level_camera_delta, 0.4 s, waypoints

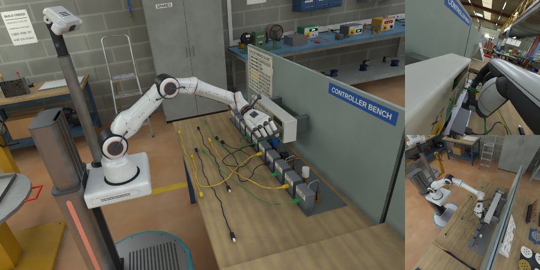R 292 721 1231, 48 85 -22, 22 -36 -91, 0, tips 25 52 154, 26 81 156, 9 64 89, -14 61 79, -31 60 72. Base. Camera 912, -5 47 88, 99 11 0

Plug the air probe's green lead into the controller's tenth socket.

R507500503500500499500t500508496i501492496m500501499r499501499l500500499 B500500500
